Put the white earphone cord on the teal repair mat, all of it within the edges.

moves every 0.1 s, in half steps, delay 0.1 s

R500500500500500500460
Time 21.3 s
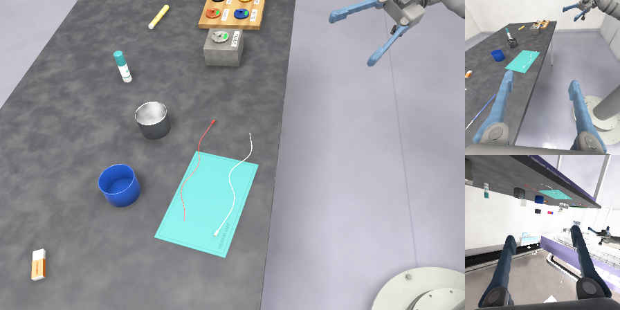C552 R553640438416518449554531422124e680654438 L517637276489539591597525501124e605620195

R490502487510498502460
R475504469527494504460
R456508448548490507500
R443510432564486510460e444506517
R433512419574482511460e430506521
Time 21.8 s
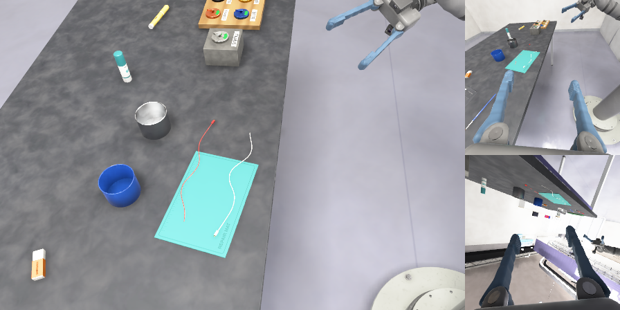C552 R547641431418526449556548433084e675654440 L517637276489540591597525501124e605620195

R431512415579478512460e419502526
R428512414579474512460e408496534
R428514414578470510460e400490535
R428514414576468511471e390484537
R428516414576464509500e380478532
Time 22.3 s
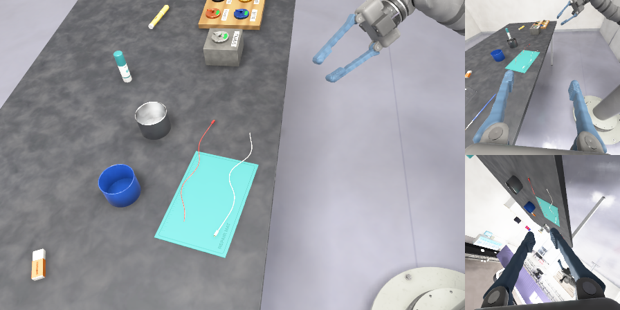C552 R533644413423545454559578478021e656654446 L517638276489540591597524501124e605620195

R430516413576462509500e372474525
R428516414574458507500e363472517
R430516413572456507500e359468505
R429516416572454505500e355468492
R431518415569450504500e355466478
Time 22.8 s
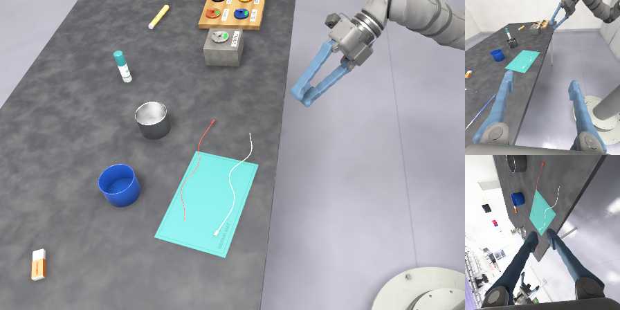C552 R519647396433563461552578536020e629649448 L517638276489540591597524501124e605620195

R429518416567448502500
R430520413565446500500
R430520413563444501500
R430520413561442499500
R431522415558440497500
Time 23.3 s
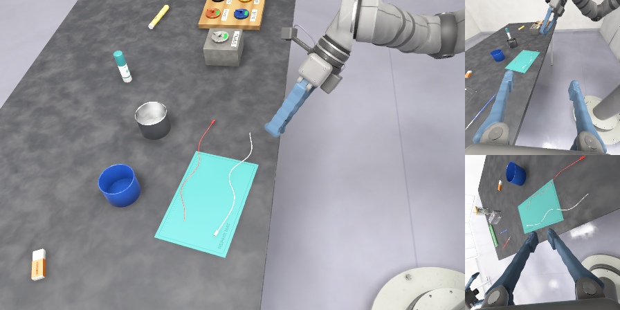C552 R505651378445578470528551581020e601641438 L517638276489540591597524501124e605620195

R430522413556436496500e383452411
R430524413554434494500
R432526413552434494500
R433530415549432492500
R433534415547430491500
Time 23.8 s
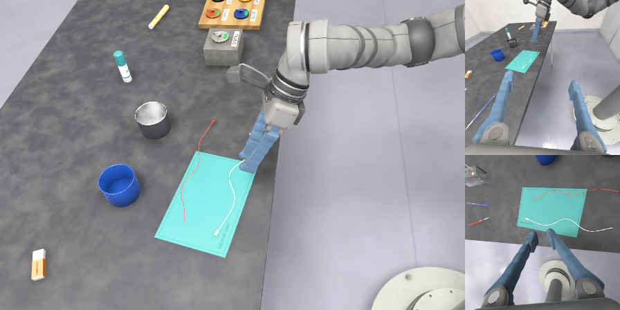C552 R491657361460589480488517598020e579630419 L517638276489540591597524501124e605620195

R433536417545430491500
R433542417540428496500
R433548417533426503500
R438552424525430506500
R448552437522438509500
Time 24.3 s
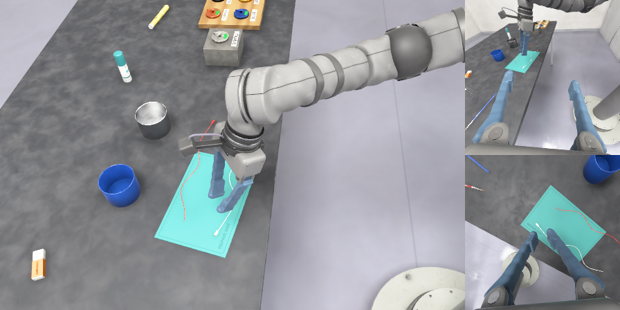C552 R477665345471595488442493581020e567618395 L517638276489540591597524501124e605620195

R463542455513454508500
R480526475507474507500
R490514489
hold
hold
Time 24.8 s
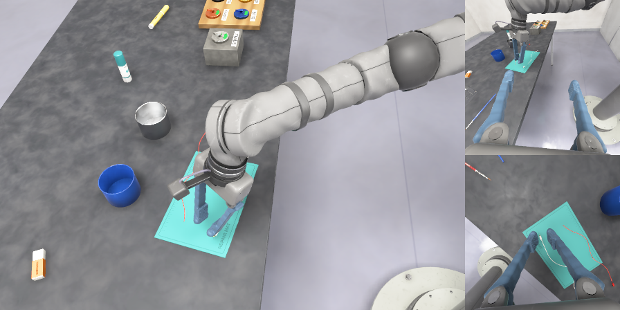C552 R473671339470595488427486567020e565614387 L517637276489540591597525501124e605620195

hold
R500506500500500498500
R502526502497498492500
R506550501494496487500
R507562503493496483500
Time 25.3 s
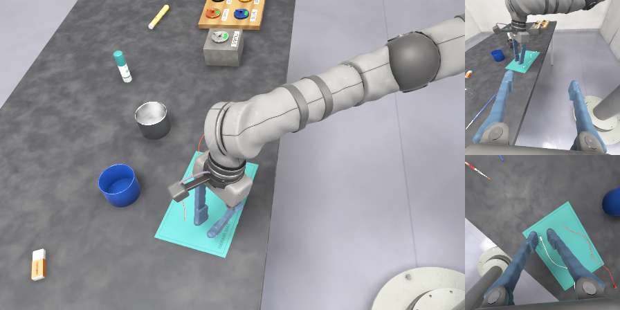C552 R473674339473595486426489566020e565614385 L517637276489540591597525501124e605620195

R507564503493496483500
R504552499494496487500
R504540501
R502524502
hold
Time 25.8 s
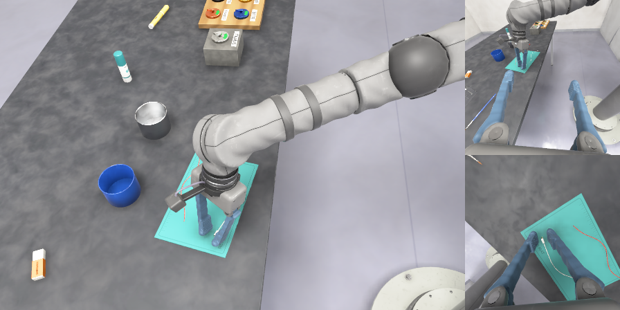C552 R474683339482597482424498565020e564609377 L517637276489540591597525501124e605620195

hold
hold
hold
R500510502502500500480
hold
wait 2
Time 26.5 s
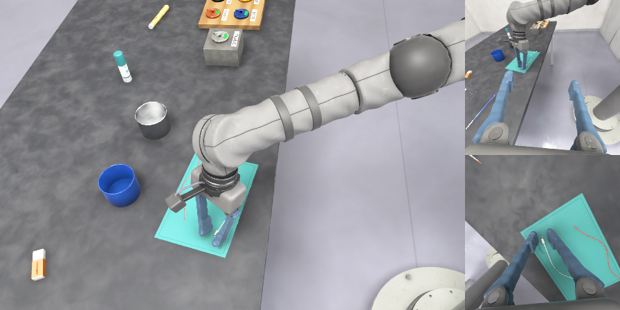C552 R474684339482597482424498565008e564608375 L517637276489539591597525501124e605620195

hold
hold
hold
hold
R500486502
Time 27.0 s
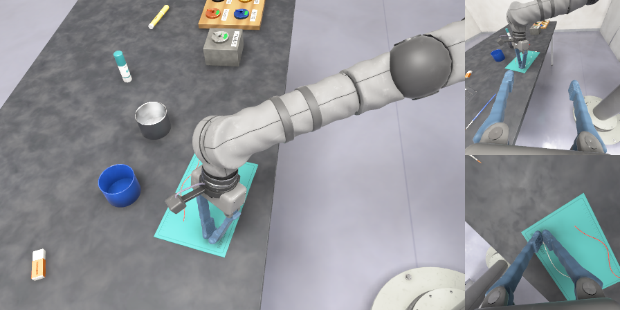C552 R474684339482597482424498565000e564608375 L517637276489539591597525501124e605620195

R498462500500502502500
R495428493501506506500
R494404487502514510500
R489392479500522512500
R486388474498530514500
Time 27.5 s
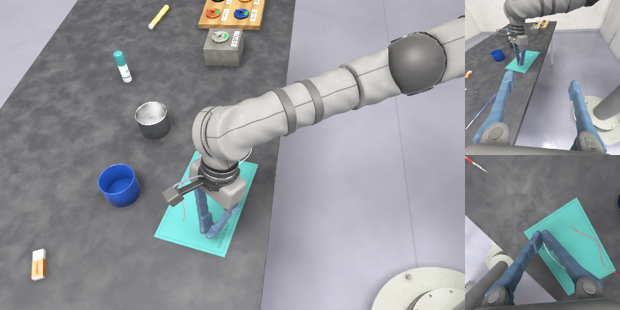C552 R473673338478596484427494568000e564611382 L517638276489539591597525501124e605620195

R483386466498532514500
R480390463498532514500e489464494
R480402463498524510500
R483418468497516509500
R488446477
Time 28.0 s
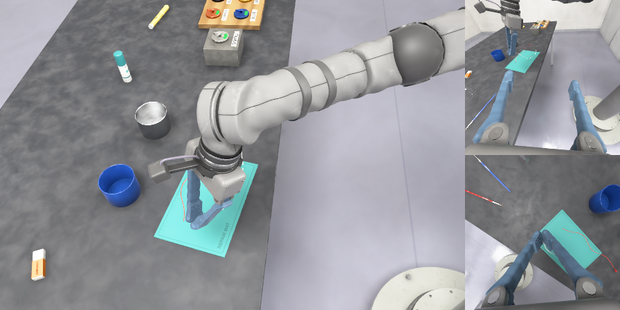C552 R470651331466593488442490581000e562604380 L517638276489539591597525501124e605620195

R494470487498504502500
hold
hold
hold
hold
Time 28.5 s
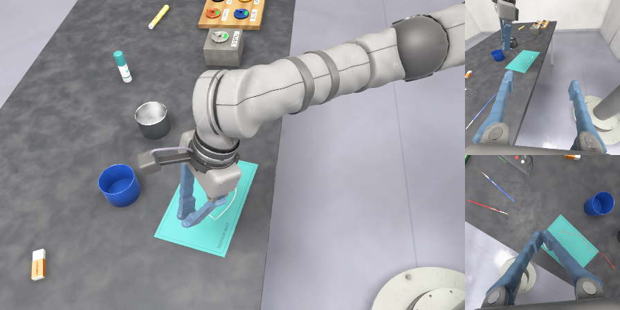C552 R469646329465593488445490583000e562601379 L517637276489539591597525501124e605620195

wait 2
R497510505496516499500
R494522511489532496500
R491534518481550495500
R489540524475564494500
R486544530472574492500
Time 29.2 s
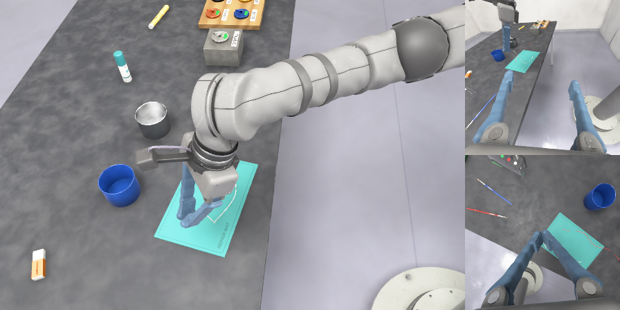C552 R468650331465593489460496592000e563603379 L517638276489540591597525501124e605620195

R485546537470578490500
R486548539468580491500
R486548543470580490500
R486548543471580492500
R487548547471580492500
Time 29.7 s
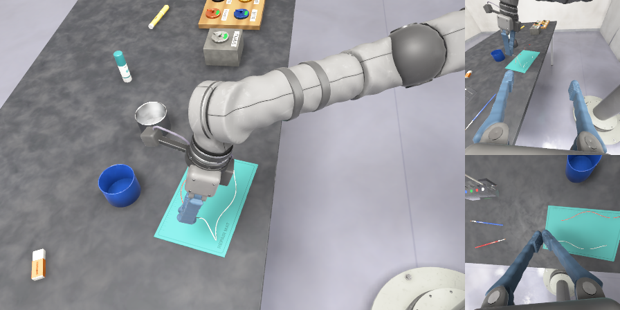C552 R465659338465593488514517598000e563607380 L517637276489540591597525501124e605620195

R489548546472582492500
R491544548474582492500
R495544549476582491500
R498544551479584493500
R504544556481584493500e505520517
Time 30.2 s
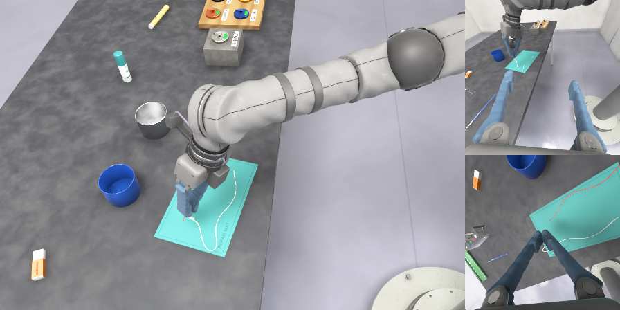C552 R463668347465593491564531570000e564610382 L517638276489539591597525501124e605620195

R508542555483584494500e507524521
R509530543489560496500
R508518525494536499500
R503506508
hold
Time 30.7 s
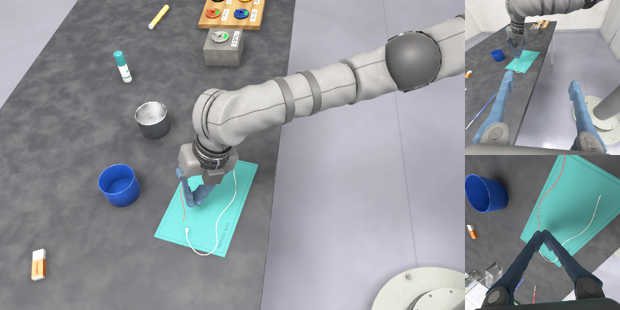C552 R464674356466594498588533533000e565614385 L517638276489539591597525501124e605620195

hold
hold
R497500492490510502500
R494498485480522503500
R488498475466534503500
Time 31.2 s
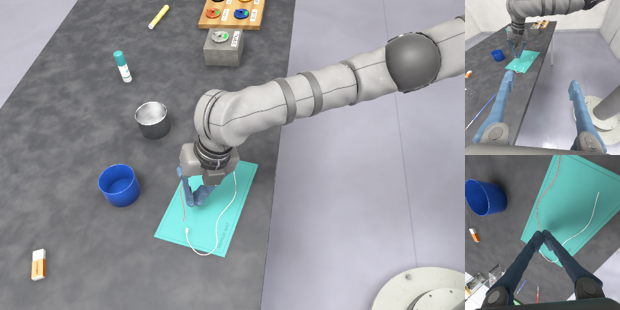C552 R464674355465593496590535527000e566614385 L517638276489539591597525501124e605620195

R485498468458544504500
R484498462450550504500
R482498460446552502500
R482498460443552499500
R482502460443552497500
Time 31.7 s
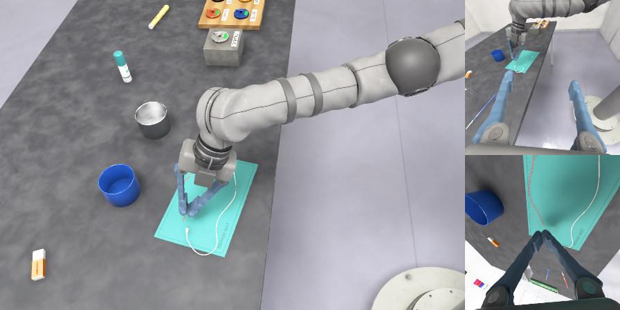C552 R461674348459589478591538484000e567618386 L517637276489539591597525501124e605620195

R482504460443552495500
R482508460442552491500
R482514464442550489500
R483520468443548486500
R487526478453546485500
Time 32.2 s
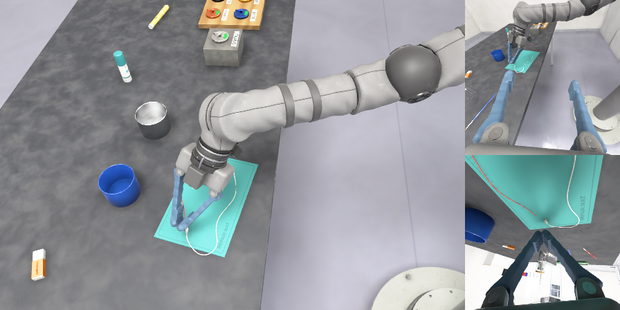C552 R457676340454580460580516442000e568621385 L517638276489540591597525501124e605620195

R490530485465540483500
R495530491480528487500
R497528494
R500520498
hold
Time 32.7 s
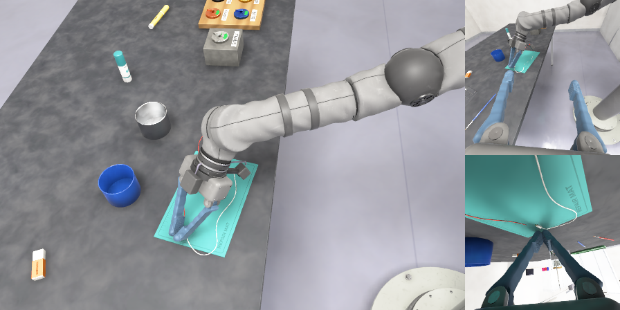C552 R456681338453577456568500427000e568619382 L517638276489540591597525501124e605620195

hold
R500502500
hold
hold
hold
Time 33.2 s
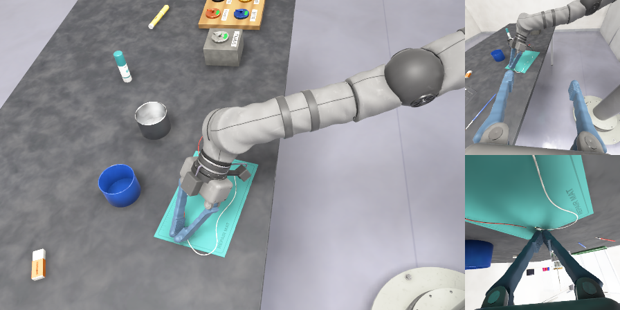C552 R456682338453577457568500427000e568619382 L517637276489540591597525501124e605620195

hold
R503500508
R508500515500498500500
R514502526502494498500
R519502532503492495500
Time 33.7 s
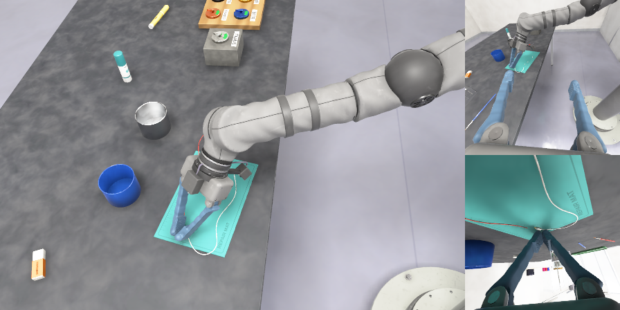C552 R457682340453577456569500427000e569622384 L517637276489539591597525501124e605620195

R521502533505488493500
R522500535507486491500
R522500535509482491500
R522500535511482490500
R524502537511482490500
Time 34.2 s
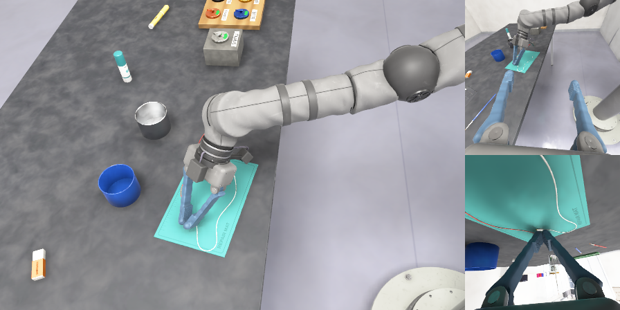C552 R461682347462581456575500434000e568621388 L517638276489539591597525501124e605620195

R524502537511482490500
R524500537511484492500
R522502537509486493500
R521504533507490495500
R518504528
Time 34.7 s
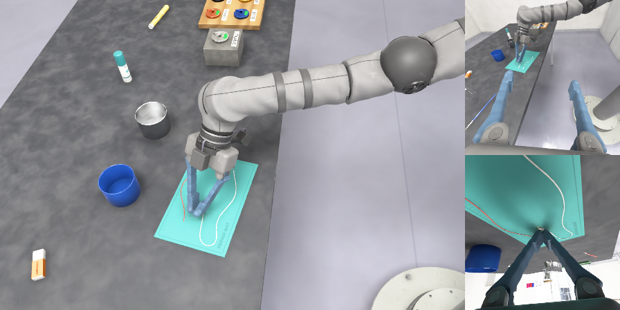C552 R465682354470586458582500443000e567619390 L517637276489539591597525501124e605620195

R513504520502496498500
hold
hold
hold
hold
R502476500504500501514e502502512
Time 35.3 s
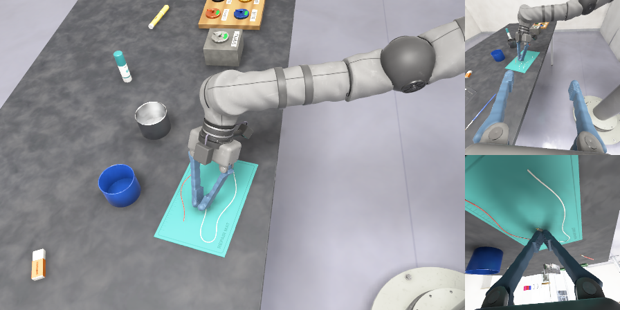C552 R467682357472586458583500444000e568621392 L517637276489539591597525501124e605620195

R506448501509498503500
R514414502517492506500
R529398506526488508500
R544392508532486509500
R556394508536484511500e520538483
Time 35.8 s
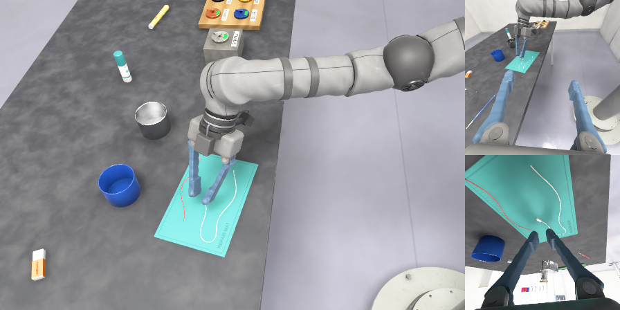C552 R470670357470589466585508448020e570624397 L517638276489539591597525501124e605620195

R562406511529486508500e524550432
R563420513523490505500e528550395
R547450517e521534410
R528476514e512516444
hold
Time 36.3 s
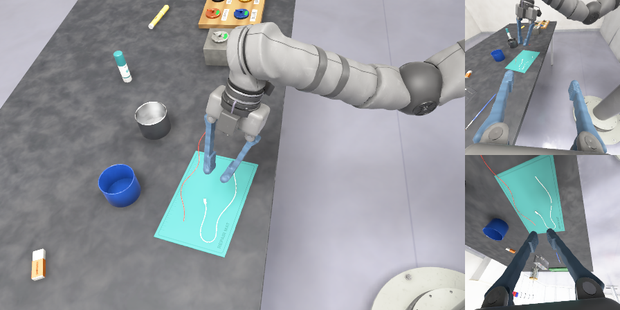C552 R481653359467592478588521457020e575633384 L517637276489539591597525501124e605620195

hold
hold
R500500500
hold
hold
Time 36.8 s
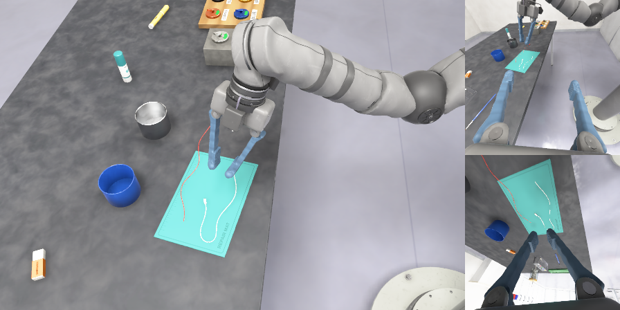C552 R481653360468592479588521457020e575632383 L517637276489539591597525501124e605620195

hold
hold
hold
hold
hold
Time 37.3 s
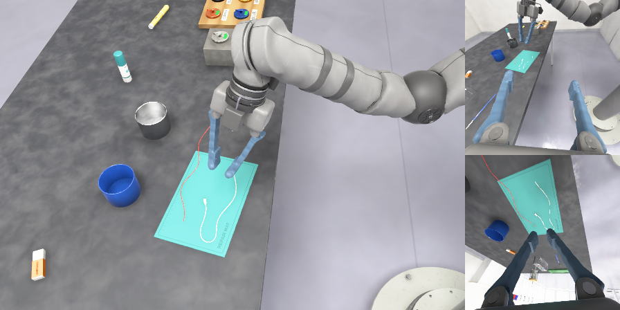C552 R481653360468593479588521457020e575632383 L517637276489539591597525501124e605620195

done
